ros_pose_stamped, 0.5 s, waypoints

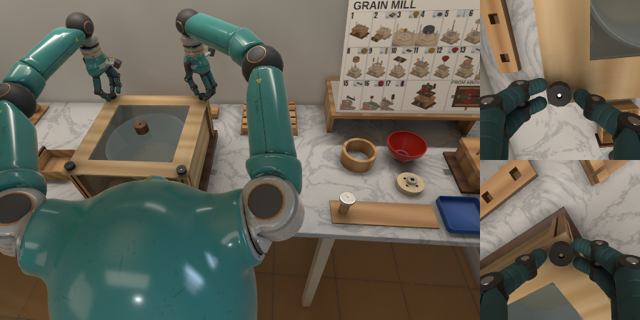R 575 -50 1068, -1 1 -100, -58 -81 0, 28, tips 0 -24 146, 12 21 147, -12 22 147. L 609 267 1067, 0 0 -100, -97 25 0, 29, tips 0 24 146, 12 -22 147, -12 -22 147. Base. Camera -261 -201 1667, 66 4 -75, -2 -100 -6
right_pose: {position: {x: 0.5746, y: -0.0500, z: 1.0679}, orientation: {x: -0.952, y: 0.307, z: 0.004, w: 0.003}}
right_gripper: {position: 0.0283}
right_thumb: {thumb_x: 0.0000, thumb_y: -0.0236, thumb_z: 0.1463}
right_index: {index_x: 0.0115, index_y: 0.0214, index_z: 0.1467}
right_middle: {middle_x: -0.0115, middle_y: 0.0221, middle_z: 0.1469}
left_pose: {position: {x: 0.6086, y: 0.2672, z: 1.0674}, orientation: {x: -0.613, y: 0.790, z: 0.000, w: 0.001}}
left_gripper: {position: 0.0288}
left_thumb: {thumb_x: 0.0000, thumb_y: 0.0238, thumb_z: 0.1457}
left_index: {index_x: 0.0115, index_y: -0.0221, index_z: 0.1468}
left_middle: {middle_x: -0.0115, middle_y: -0.0221, middle_z: 0.1466}
base: {forward: 0.0000, left: 0.0000, turn_left: 0.000}

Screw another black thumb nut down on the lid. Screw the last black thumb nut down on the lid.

right_pose: {position: {x: 0.5744, y: -0.0497, z: 1.0676}, orientation: {x: -1.000, y: 0.007, z: 0.005, w: 0.002}}
right_gripper: {position: 0.0310}
right_thumb: {thumb_x: 0.0000, thumb_y: -0.0252, thumb_z: 0.1453}
right_index: {index_x: 0.0115, index_y: 0.0239, index_z: 0.1467}
right_middle: {middle_x: -0.0115, middle_y: 0.0230, middle_z: 0.1468}
left_pose: {position: {x: 0.6083, y: 0.2667, z: 1.0677}, orientation: {x: -0.825, y: 0.566, z: 0.001, w: 0.001}}
left_gripper: {position: 0.0308}
left_thumb: {thumb_x: 0.0000, thumb_y: 0.0246, thumb_z: 0.1456}
left_index: {index_x: 0.0115, index_y: -0.0235, index_z: 0.1468}
left_middle: {middle_x: -0.0115, middle_y: -0.0240, middle_z: 0.1466}
base: {forward: 0.0000, left: -0.0003, turn_left: 0.000}
